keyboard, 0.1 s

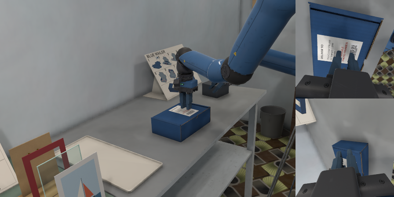R 275 380 1157, -47 78 41, 58 62 -52, 14. L 139 434 1102, 0 100 0, 75 0 -67, 20. Base. Camera 535, -3 33 94, 100 8 0

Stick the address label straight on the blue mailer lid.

R> d8 r6 w11 k2 l2 L> d3 f5 s2
